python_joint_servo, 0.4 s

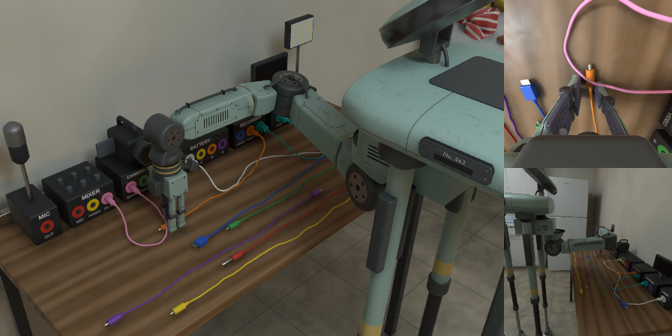R joints 18 99 -86 108 99 -91 0, 607 287 20, 0 0 -100, 100 0 0, 23. Torso joints 576. Base. Camera -337 893 905, 61 -57 -55, -68 -74 0
arm.servo_j([0.307, 1.721, -1.495, 1.881, 1.735, -1.595, 0.008])
arm.gripper.move(0.023)
torso.move(0.576)
base.move(0.000, 0.000, 0.000)

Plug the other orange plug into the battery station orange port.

arm.servo_j([0.297, 1.720, -1.495, 1.873, 1.735, -1.596, 0.010])
arm.gripper.move(0.000)
